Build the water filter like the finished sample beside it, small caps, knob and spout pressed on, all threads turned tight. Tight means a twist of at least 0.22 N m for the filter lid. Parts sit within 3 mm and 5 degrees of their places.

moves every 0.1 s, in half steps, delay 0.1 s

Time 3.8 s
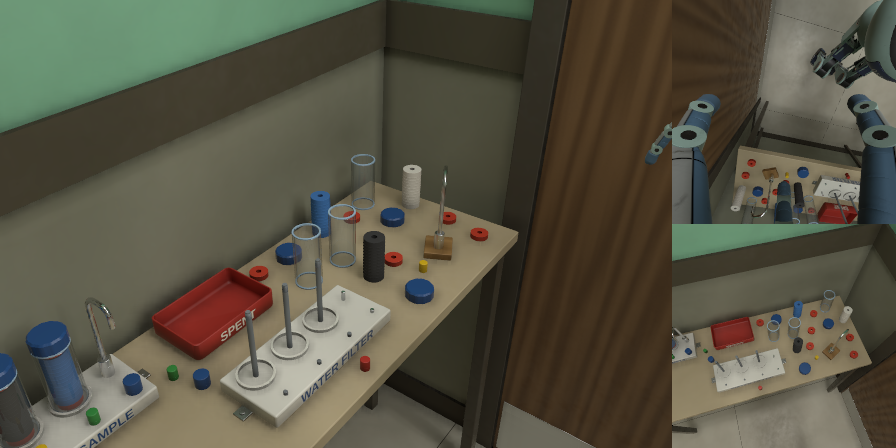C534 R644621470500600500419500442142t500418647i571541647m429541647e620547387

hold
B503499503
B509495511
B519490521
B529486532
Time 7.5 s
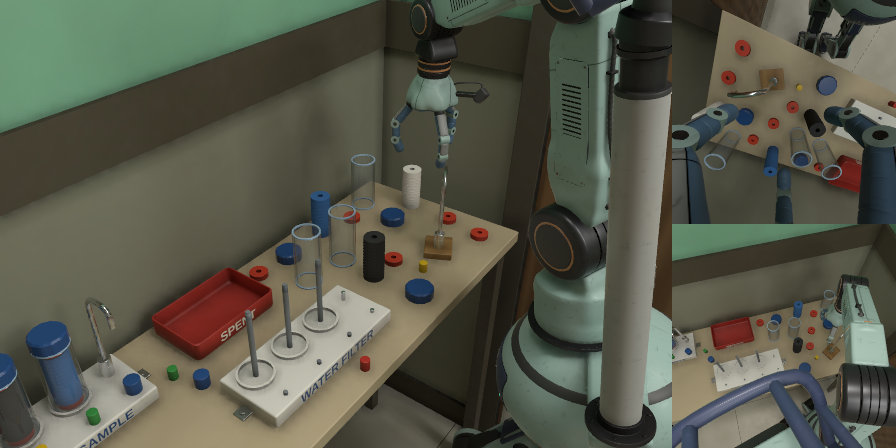C534 R541639523500600501426500432098t500439647i547527647m453527647e577545451

R498598454500530500500t500508500i490494500m510494500
R497604467500522502500t500509500i490494500m510494500
R500606482498512501500t500509500i490494500m510494500
R501608494t500509500i489494500m511494500
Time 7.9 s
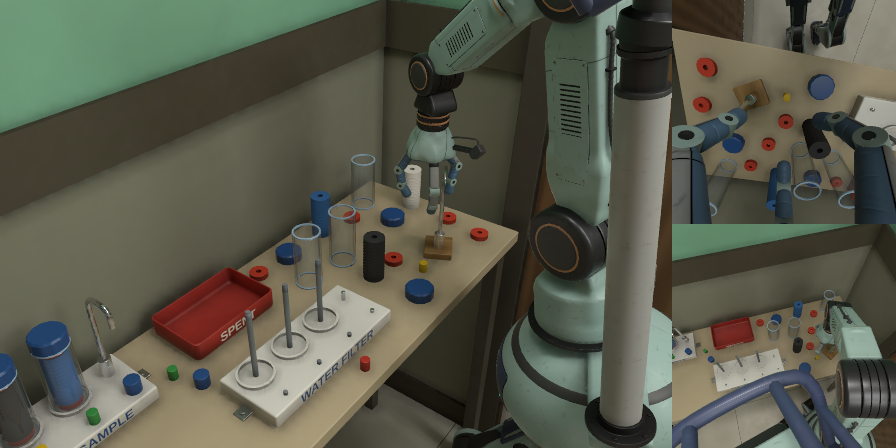C534 R541664514500600500414500449070t500450647i534520647m466520647e573545456

R500608498500500500500t500512500i490494500m510494500
R500602498t500512500i495497500m505497500
R500584498t500512500i496498500m504498500
R500560500t500509500i499499500m501499500
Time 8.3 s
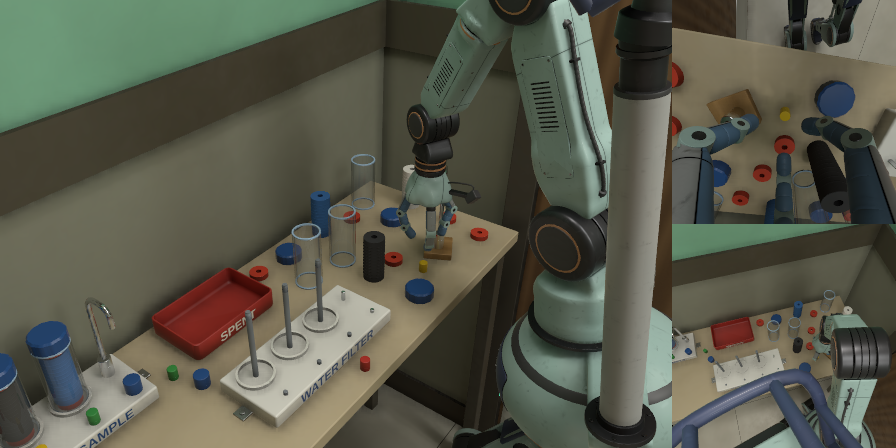C534 R541684513500600499414500449049t500462647i526515647m474515647e565549468

R500530500t500509497i485492494m515492494
Rt500504500i499499500m501499500
Rt500510497i488493495m512493495
Rt500519493i481489489m519489489
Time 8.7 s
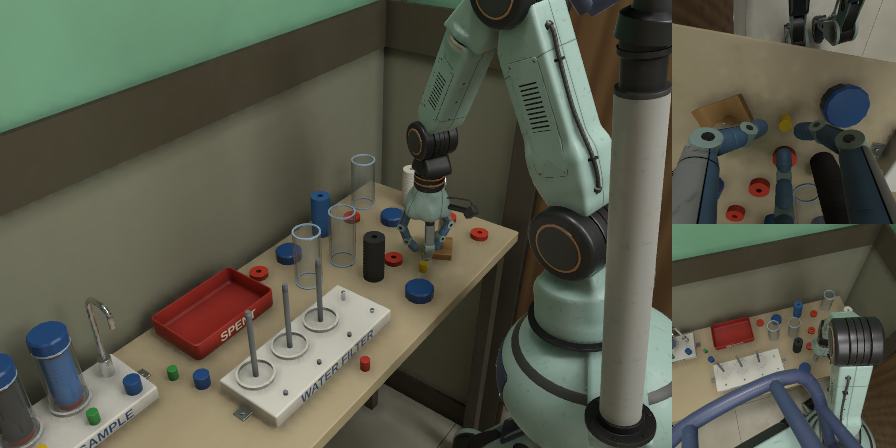C534 R541690513500600500414500449032t500473646i519511645m481511645e561552474

R500504500t500503501i499499502m501499502
R500522502t500498503i503502505m497502505
R500540502t500495505i507504507m493504507
R500546502t500501501i500500502m500500502
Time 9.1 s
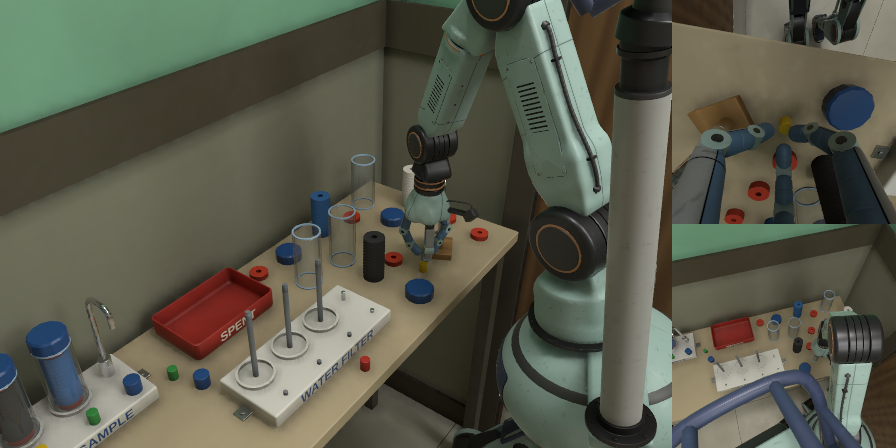C534 R541694514500600500414500449022t500478646i515509646m485509646e558555478

R500540500t500504500i496498500m504498500
R500522498502502500500t500505500i496498500m504498500
Rt500504500i496498500m504498500
R500500500500500500500t500501500i499499500m501499500
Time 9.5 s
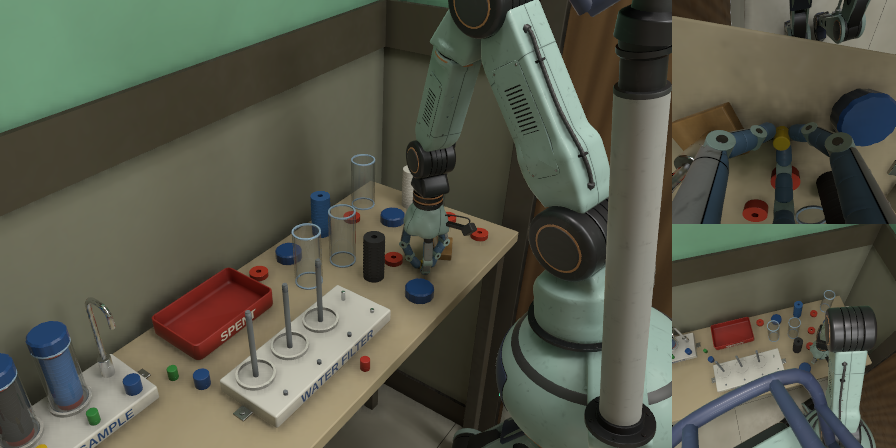C534 R541699514500600500413500450015t500482647i512507647m488507647e555557482

Rt500507496i490494494m510494494
Rt500514493i482489488m518489488
Rt500518490i477487483m523487483
R500496500i478487484m522487484
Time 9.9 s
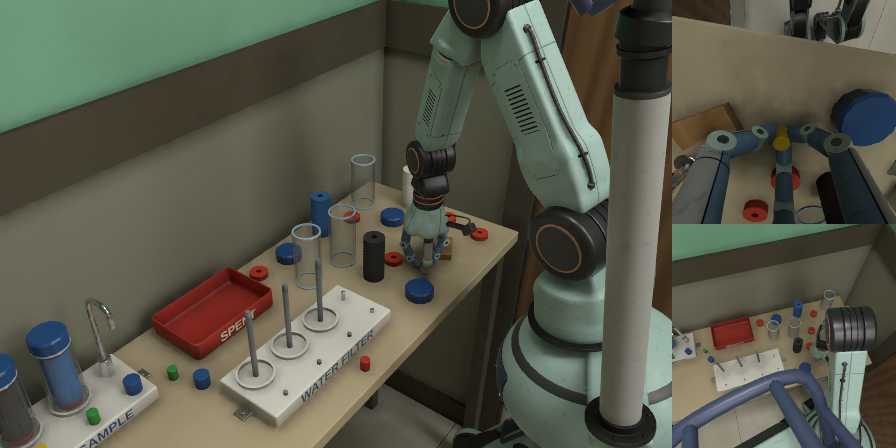C534 R541700514500600500414500450012t500483646i511506646m489506646e555557482

R498476500i479488485m521488485
R495452495
R489428487500498500500i480487485
R479414477500494500500
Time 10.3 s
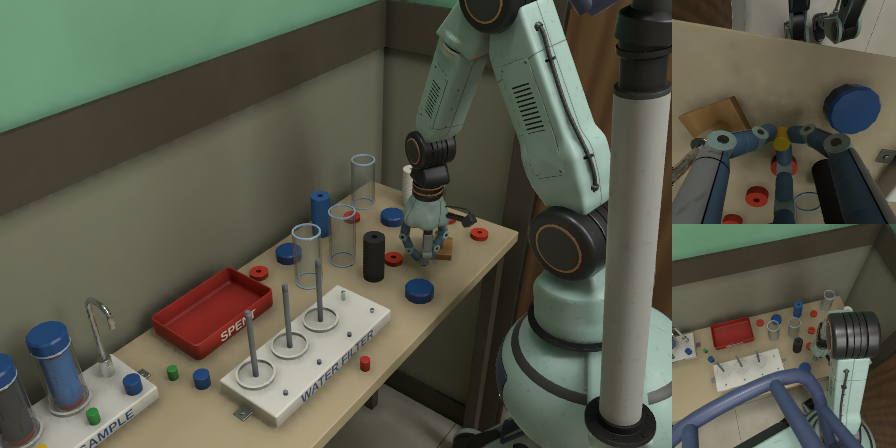C534 R540692513500600500414500450011t500483646i510506645m490506645e558555478

R467412464500492500500
R457418453500492500500
R451428444498490500500
R447440438498488500500
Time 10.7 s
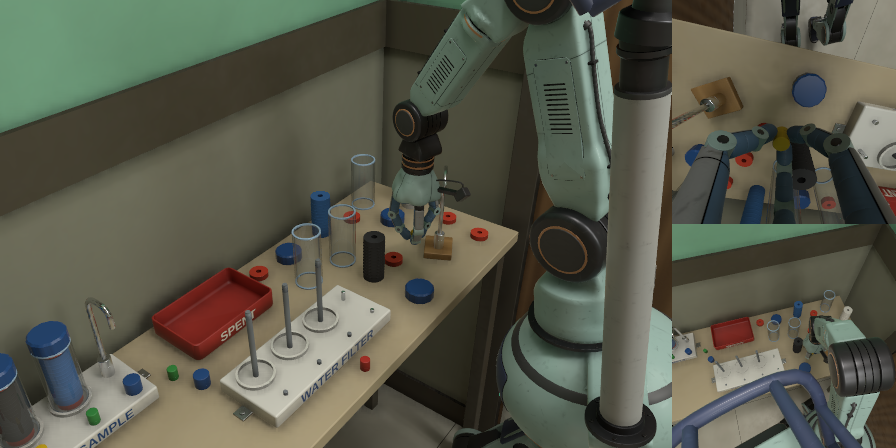C534 R532674504500600501417501445011t500483646i510506645m490506645e568547461

R442450433498488500500
R439458426498488500500
R436466422498486501500
R436474420498484501500
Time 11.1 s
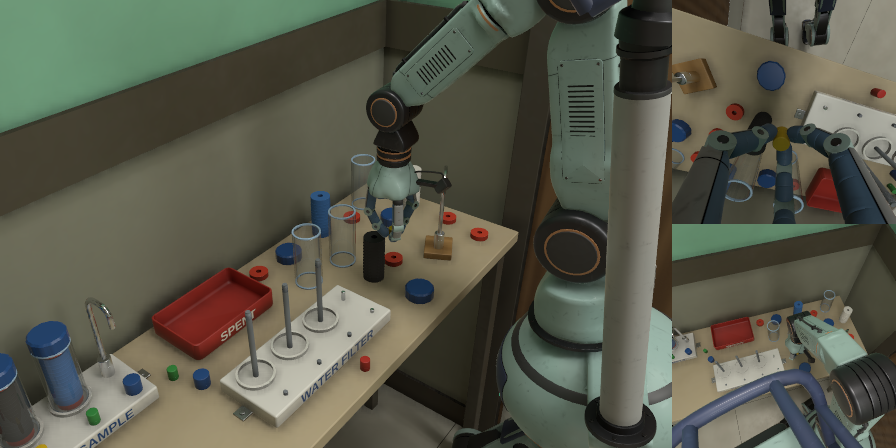C534 R520663489501600501422501437011t500483646i510506645m490506645e575545453

R437480418498486501500
R438486414498486501500m520487486
R440494414498486501500
R440500412498484501500
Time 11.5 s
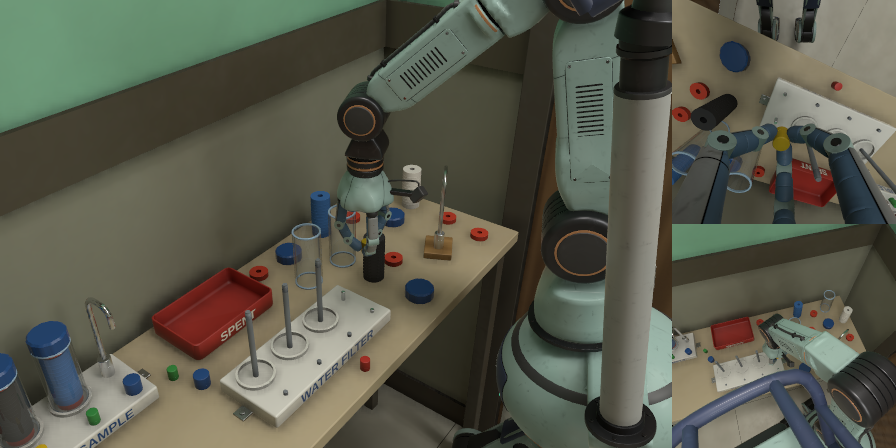C534 R507659471500600501429501429011t500483646i510506645m490506645e575545453

R440508412498484500500
R440516412498486500500
R445528411498486501500
R450542416498486501500
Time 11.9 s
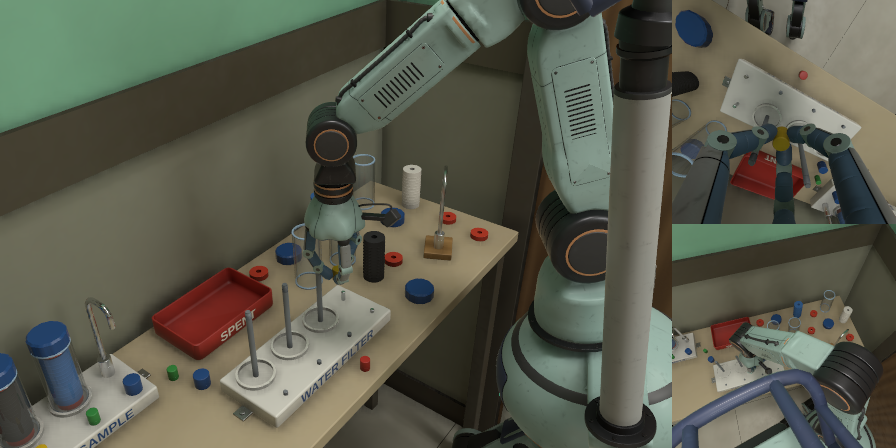C534 R493661450500600501438501421011t500483646i510506645m490506645e563548452

R461558436498490501500
R475572457498494501500
R488582479498496501500
R497588493
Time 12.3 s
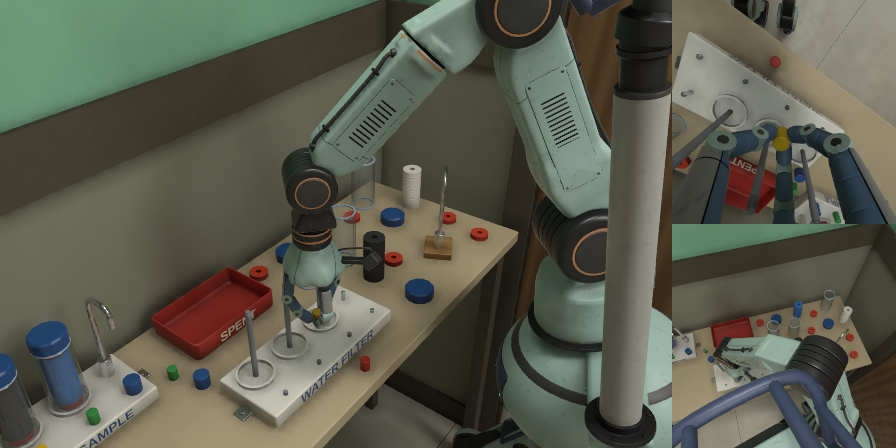C534 R487673441500600501443501418011t500483646i510506645m490506645e552552450

R500574500
R502554500
R502528500
hold
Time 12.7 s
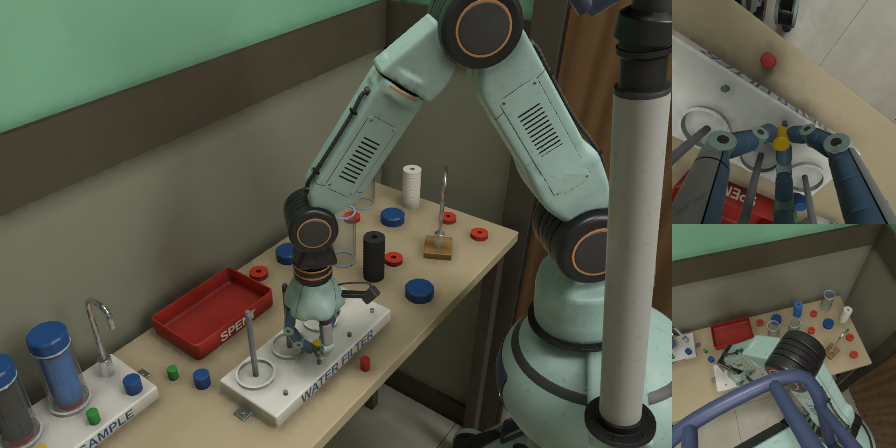C534 R487688440500600500443500418011t500483646i510506645m490506645e541557449

Ri481486486m520486486
hold
R500502498
R501506496
R499512494
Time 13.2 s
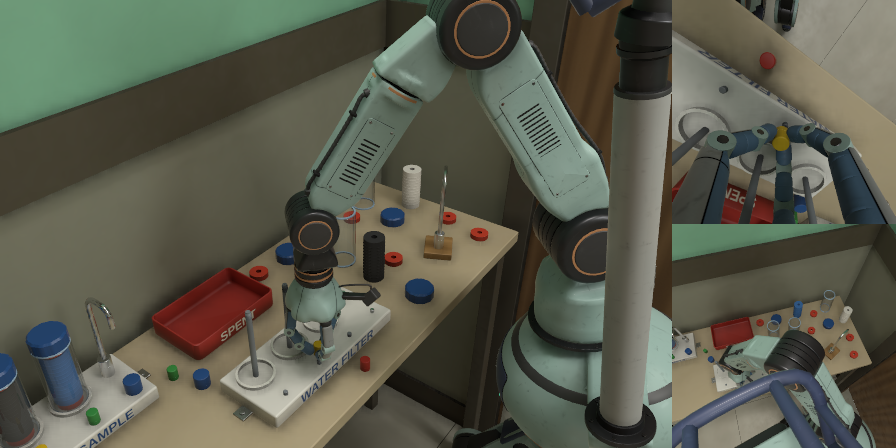C534 R487688440500600500443500418011t500483646i510506645m490506645e540558449

R499514496
R500514498
R502514500
R500516500
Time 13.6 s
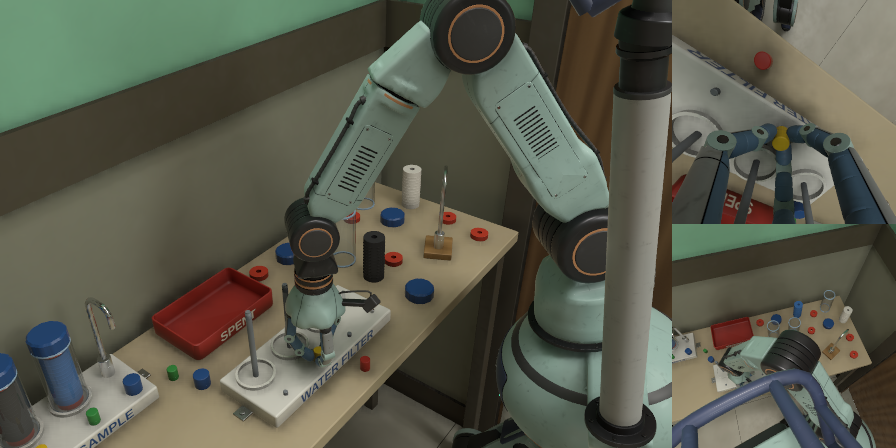C534 R487691439500600500443500418011t500483646i510506645m490506645e539559448

R500516500
R500514500
R500518500
R500520500
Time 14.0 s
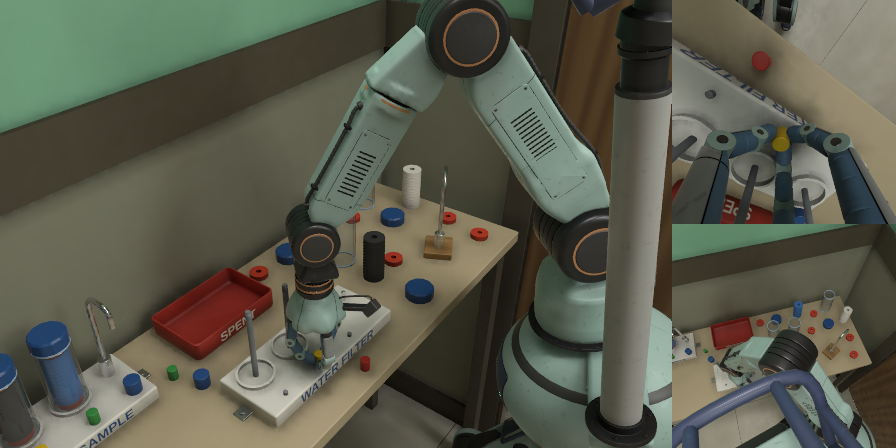C534 R487693439499600500443500418011t500483645i510506645m490506645e537560448

Ri479488485m521488485
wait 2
R502510500
R502502500
R500498500
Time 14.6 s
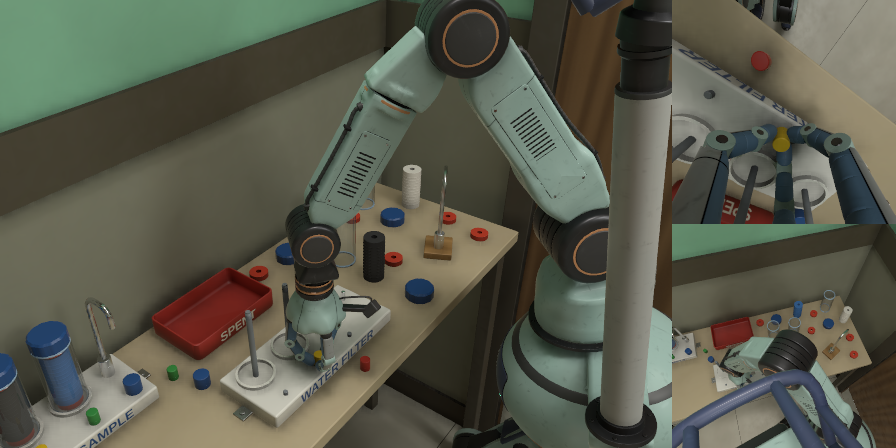C534 R487693439500600500443500418011t500483645i510506645m490506645e537560448

R500496500
hold
hold
R500500500
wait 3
R500498500t500511495i487492492m513492492
R502498500500502500500t500502499i498499499m502499499
Rt500498500i501501500m499501500
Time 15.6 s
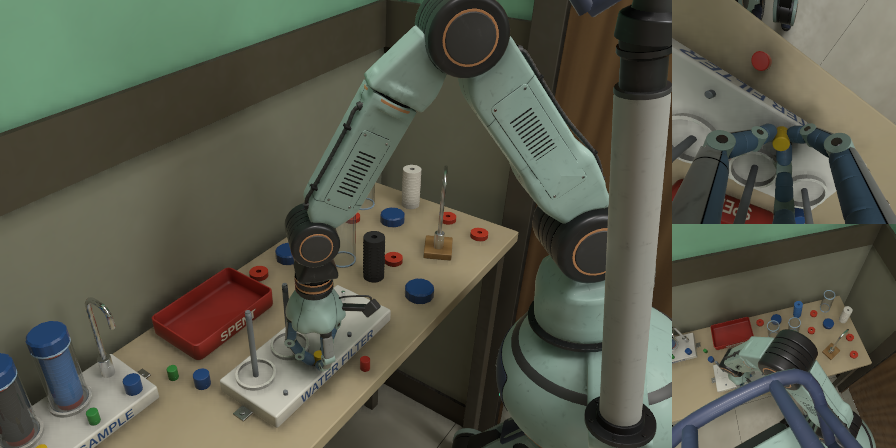C534 R487693439500600500443500418012t500482645i510506645m490506645e537560448

R500498500500498500500t500496500i503502500m497502500
R500494500t500492500i509505500m491505500
R502488500t500489501i513507500m487507500
R506470501500498500500t500494501i511506501m489506501
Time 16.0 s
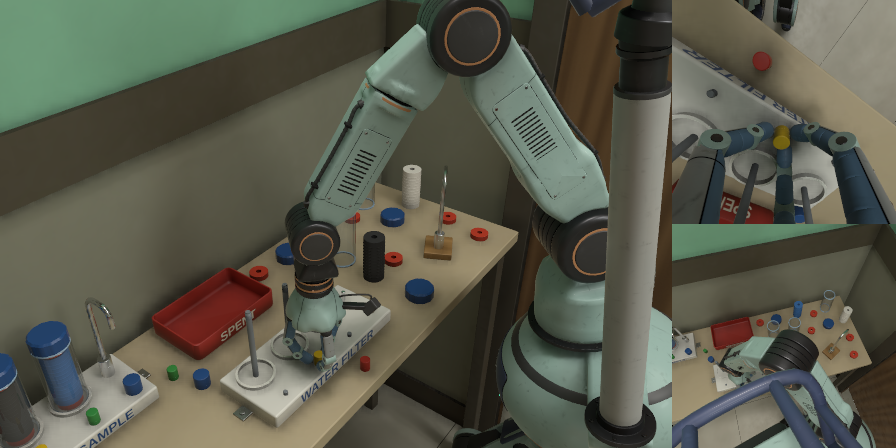C534 R487692439500600500443500418024t500477646i516510645m485510646e538560448

R512454503502494500500i506503501m494503501
R527450506501482502500
R543458510503472505500m499500500
R553478512503468507500
